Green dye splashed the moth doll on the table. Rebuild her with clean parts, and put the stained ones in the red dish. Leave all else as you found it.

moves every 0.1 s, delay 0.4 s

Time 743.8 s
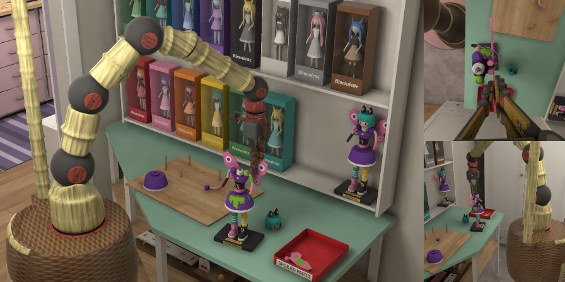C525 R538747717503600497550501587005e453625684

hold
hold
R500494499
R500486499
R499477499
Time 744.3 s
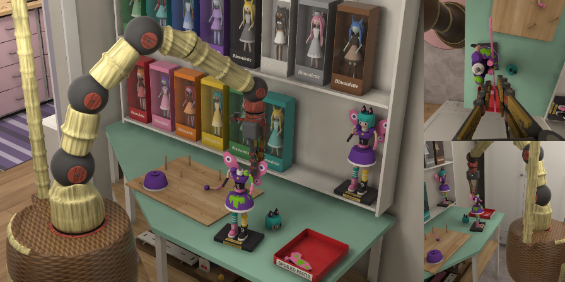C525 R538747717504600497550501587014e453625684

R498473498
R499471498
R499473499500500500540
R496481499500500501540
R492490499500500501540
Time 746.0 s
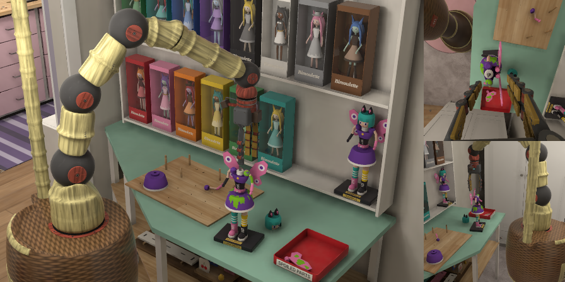C525 R529735717501600499550500587061e443619680

hold
hold
R498505498
R498510498
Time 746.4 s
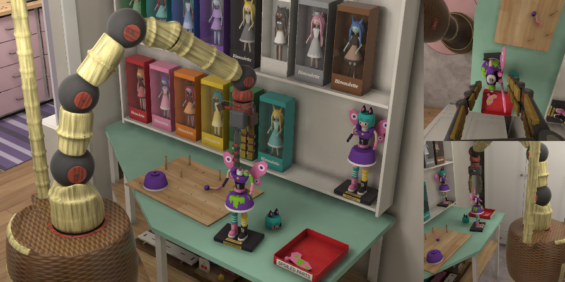C525 R527737717500600500549500587061e442619680

R499517498
R500521499
R499522499
R499519499
R499514499
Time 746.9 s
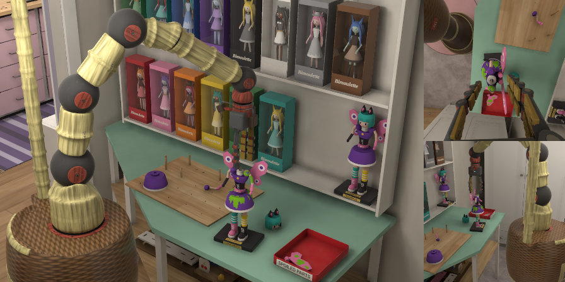C525 R527740717500600500549500587061e444620680

R499510499
hold
hold
R500500499
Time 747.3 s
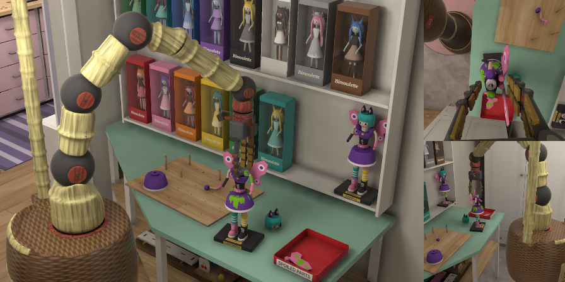C525 R527747717500600500549500587061e447622681

R500501499500500500484
hold
hold
hold
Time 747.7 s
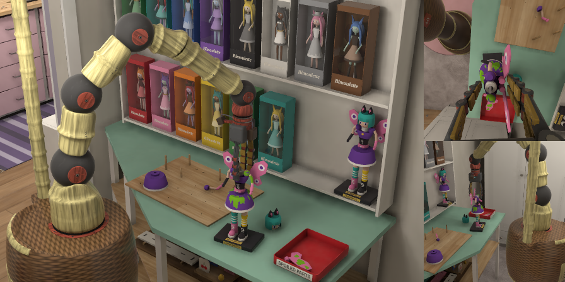C525 R527749717500600500549500587061e447622682

hold
hold
hold
hold
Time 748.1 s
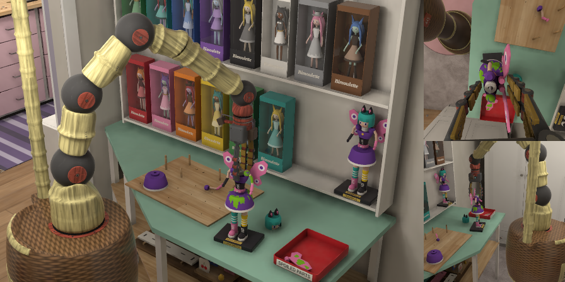C525 R527749717500600500549500587057e447622682

hold
R499501498500500500506
hold
hold
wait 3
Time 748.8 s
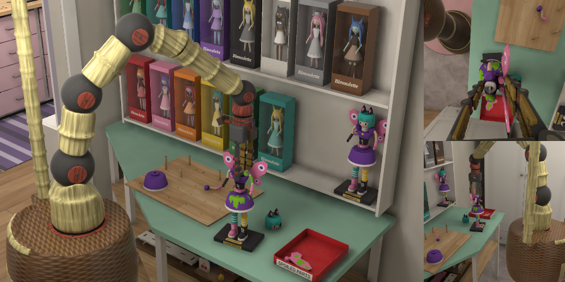C525 R527749717500600500549500587049e447622682

hold
R499496498
R499491499
R500484499
R500481499
R500479499
R499479499
R499480499
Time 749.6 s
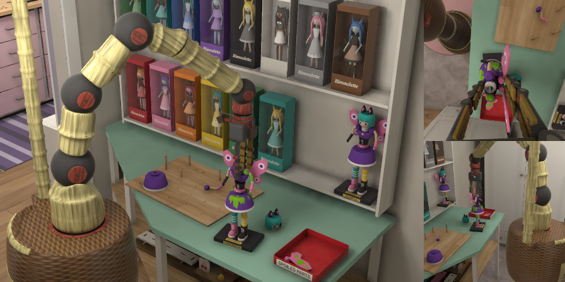C525 R527746717500600500549500587049e446621681

R500480499
R500483499
R500487499
R499493498
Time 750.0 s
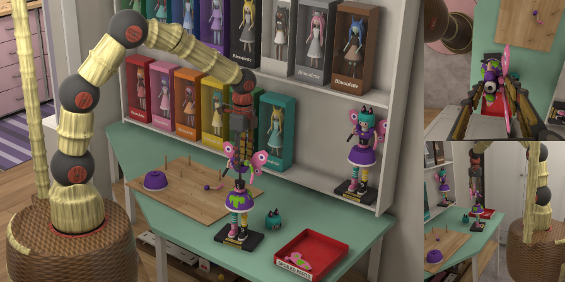C525 R527737717500600500549500587049e442619680

hold
hold
hold
R500494499
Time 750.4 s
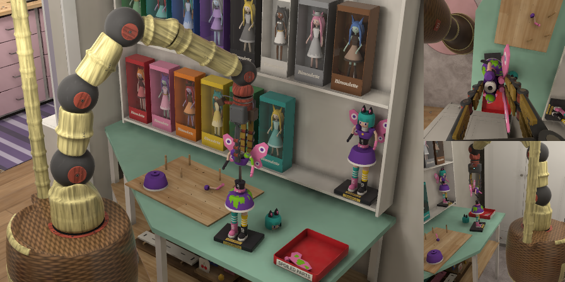C525 R527732717500600500549500587049e441618679

R499486499
R499474500
R496469501
R494474503
R489487505500501500500
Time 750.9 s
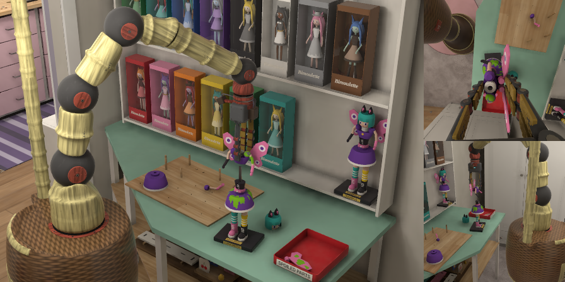C525 R527729717500600500549500587049e439617678

R481502511500502500500
R473515516500503500500
R468529519500503500500
R467538520501504500500
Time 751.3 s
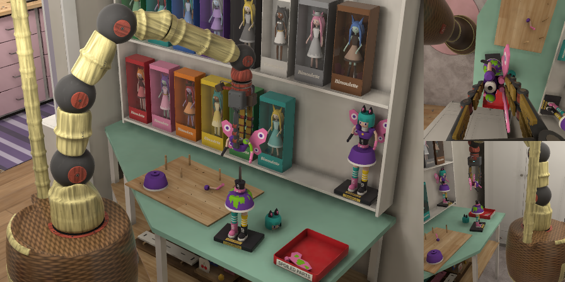C525 R524719719500600500550500586049e435615677

R469545519501504500500
R471547517501504500500
R473549515501504500500
R475550514501504500500
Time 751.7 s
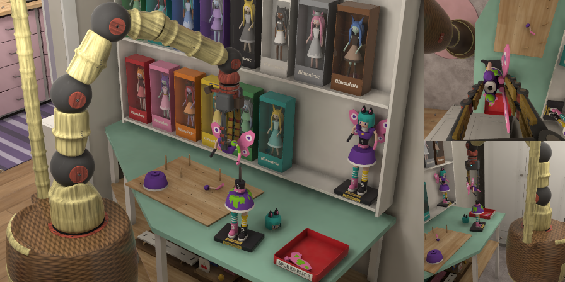C525 R511731727501600500555500584049e431614679

R475551513501504500500
R477551513501504499500
R477552512501504499500e514514523
R478552512502504500500e515516525
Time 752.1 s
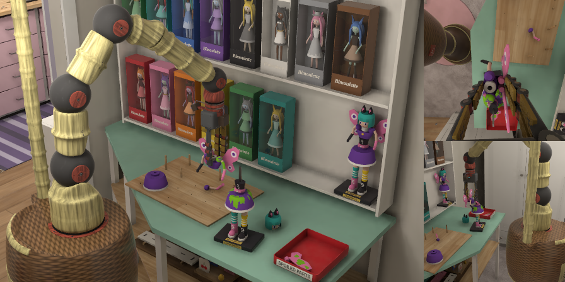C525 R502749734501600500559500581049e433618685

R478552512502504500500e515519527
R479551512501503500500e514523527
R482546510501502499500e513522525
R487540507501502499500e513520522
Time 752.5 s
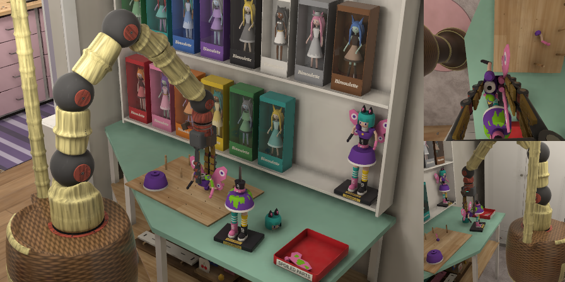C525 R493770740502600500563499578049e439624694

R493534503
R495530501501501500500
R498523500
R499517499
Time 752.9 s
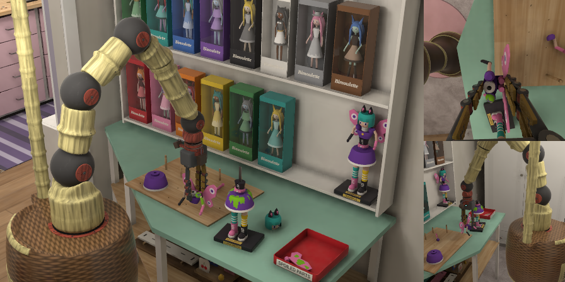C525 R485791745502600501566498575049e444633704

R499512498
R499509499500500500512
hold
R500502499
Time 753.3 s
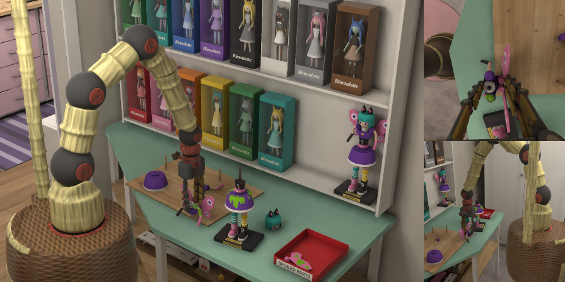C525 R485800745502600501567498574049e448639709

hold
hold
hold
hold
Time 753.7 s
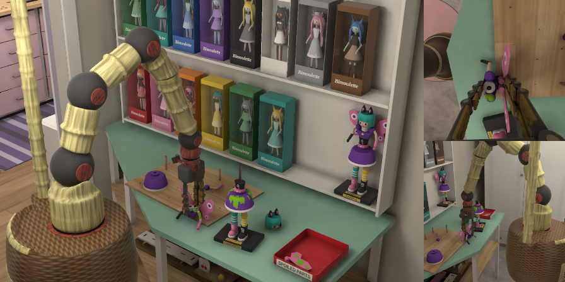C525 R484801745502600501567498574049e449640710

hold
hold
hold
R499494499
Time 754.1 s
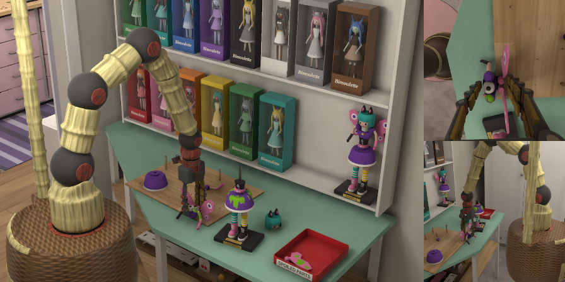C525 R485802745502600501567498574061e449641710

R499486499
R499477499
R499474498
R501473496500498500500
R504475493500495500491
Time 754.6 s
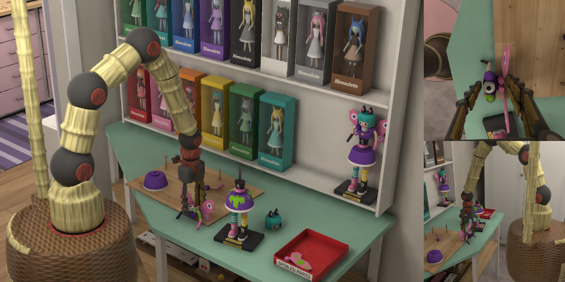C525 R484800745502600501567498574061e448639709

R507478490500490500500
R510481487500486500500
R512483483499483501500
R514483481499481500500
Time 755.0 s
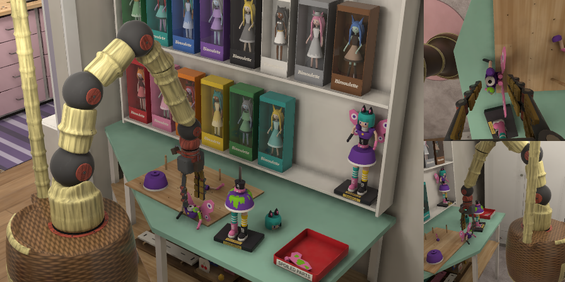C525 R485789744502600501565497576061e443632703

R514482481499481500500
R514482481499481500500
R514482481499481500500
R514483480499480500500
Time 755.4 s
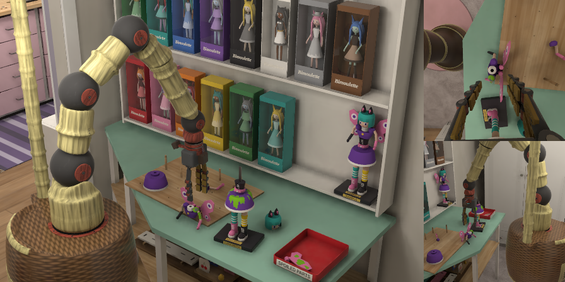C525 R490780738502600502545498589052e442627697

R515482481499480500500
R515481481499481500500
R514482481499481500500
R514482481500481500500
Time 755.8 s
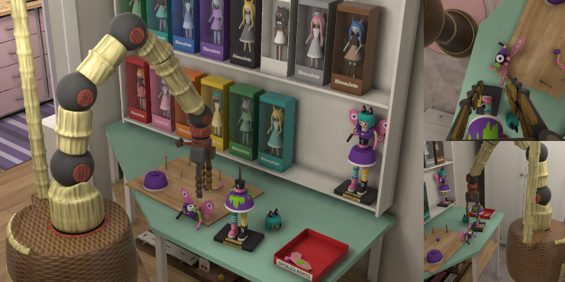C525 R496773730501600501519499598052e441624691

R514482482500480500500
R515482483499480499500
R515482485499480500500
R515482486499481500500
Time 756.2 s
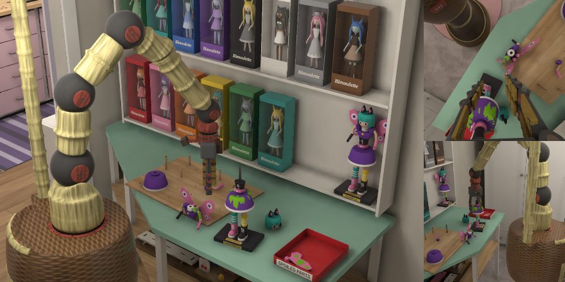C525 R502765723501600501492499600052e439621685

R515481488500481500500
R515482488500481500500
R516481491500481500500
R516481492499481500500
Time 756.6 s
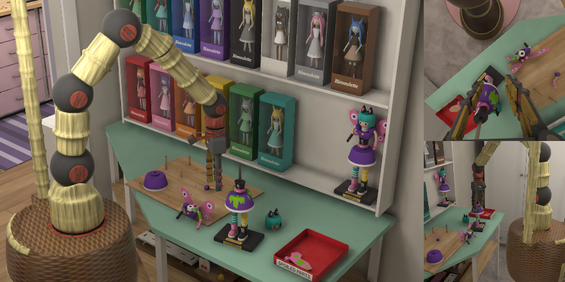C525 R508757717501600501464500593052e438619681

R516482495499480500500
R516482497499480500500
R516481499500481500500
R516481501500482500500
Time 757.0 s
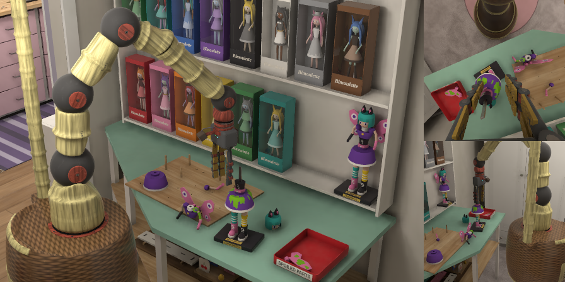C525 R514749713500600501441500580052e438618678

R514483503500483500500
R512486504500486500500
R509491503500490499500
R505495502500494500500
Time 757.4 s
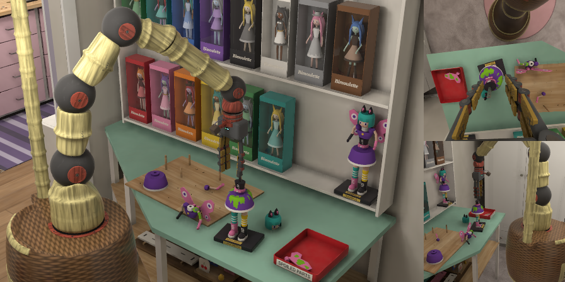C525 R520742713500600500423500564052e440617678

R502497501
hold
hold
hold
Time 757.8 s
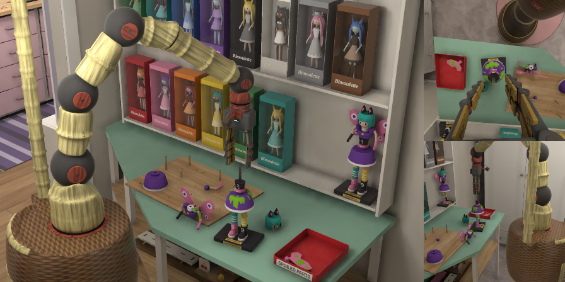C525 R525737715500600500413500549052e441618678

hold
R499508498
R499516498500501499500
R499525499
R500529499500501500500
R499533499
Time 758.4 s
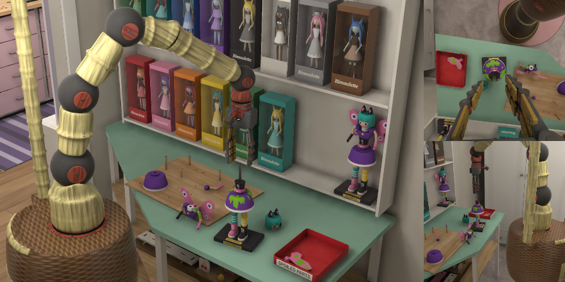C525 R526736715500600500412500548052e441618679

R500532499
R499531499
R499528498
R499522498
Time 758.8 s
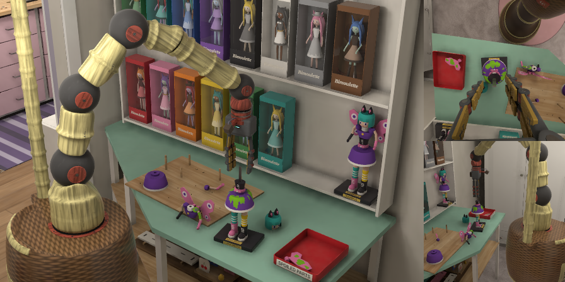C525 R526748715500600500413500549052e446621681

R499515498
R499507499
hold
hold
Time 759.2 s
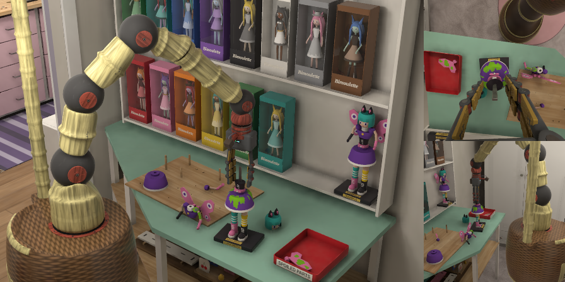C525 R526760715500600499413500549052e451625683

R499500499500500500481
hold
hold
hold
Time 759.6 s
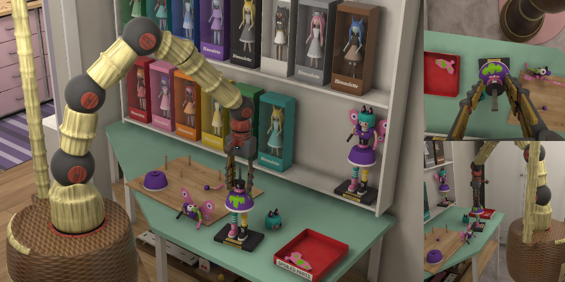C525 R525761715500600499413500549052e452626683

hold
hold
hold
hold
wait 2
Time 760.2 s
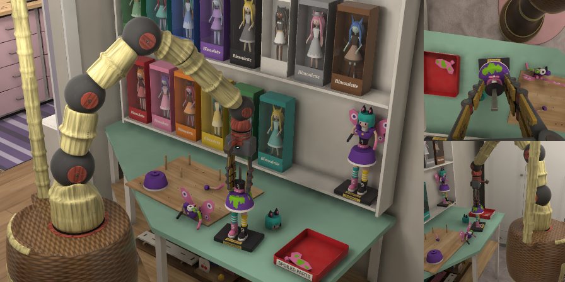C525 R525761715500600499413500549037e452626683

R500497499
R500492499
R500486499
R499484499
R499483499
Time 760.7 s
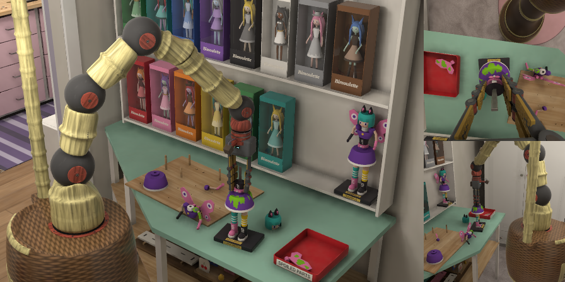C525 R526761715500600499413500549036e452626683

R499484499
R500483499
R500483499
R499482499
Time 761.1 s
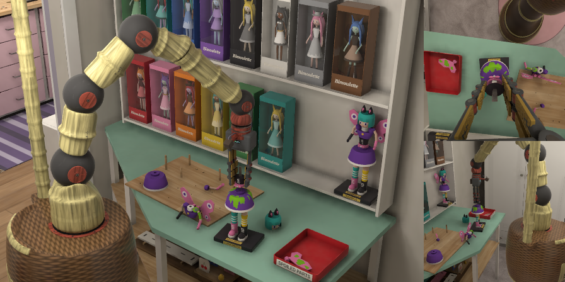C525 R525754715500600500413500549036e449623682

R499483499
R499483499
R500484499
R500483499
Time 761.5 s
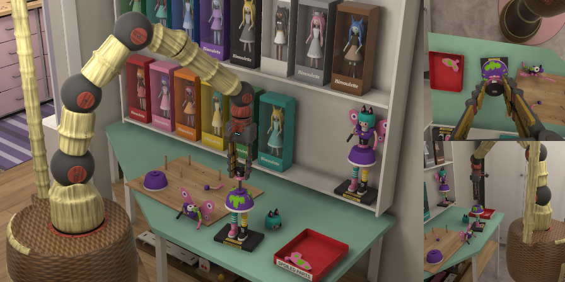C525 R526748715500600500413500549036e446621680

R499483499
R499485499
R499489499
R500494499
